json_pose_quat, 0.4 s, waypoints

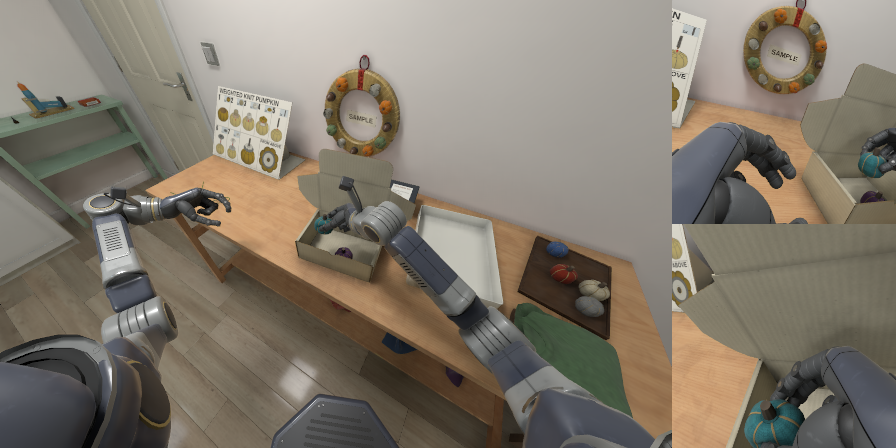R 558 93 936, 7 76 -64, 94 -26 -21, 30, tips 14 23 125, 24 67 125, 7 68 126, -10 41 65, -22 39 58. L 518 379 974, -8 -86 -50, -95 22 -23, 35, tips 15 -22 124, 24 -71 125, 6 -72 125, -10 -40 66, -21 -39 60. Base. Camera 114 12 1398, 69 9 -72, 12 -99 0
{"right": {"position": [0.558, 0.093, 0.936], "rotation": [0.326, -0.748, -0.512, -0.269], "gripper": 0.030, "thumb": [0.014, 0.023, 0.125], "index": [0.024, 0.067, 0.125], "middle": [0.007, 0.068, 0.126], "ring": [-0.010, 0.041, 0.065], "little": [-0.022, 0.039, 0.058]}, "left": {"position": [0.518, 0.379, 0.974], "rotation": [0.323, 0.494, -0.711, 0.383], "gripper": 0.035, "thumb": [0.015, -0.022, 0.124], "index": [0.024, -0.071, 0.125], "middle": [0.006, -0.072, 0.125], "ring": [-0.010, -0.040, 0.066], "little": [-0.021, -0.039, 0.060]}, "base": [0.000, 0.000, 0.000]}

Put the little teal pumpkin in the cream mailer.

{"right": {"position": [0.574, 0.128, 0.876], "rotation": [0.332, -0.759, -0.490, -0.272], "gripper": 0.013, "thumb": [0.015, 0.027, 0.124], "index": [0.024, 0.065, 0.125], "middle": [0.006, 0.065, 0.125], "ring": [-0.010, 0.041, 0.064], "little": [-0.021, 0.039, 0.058]}, "left": {"position": [0.518, 0.378, 0.975], "rotation": [0.321, 0.496, -0.709, 0.384], "index": [0.024, -0.072, 0.125], "ring": [-0.010, -0.040, 0.065]}}
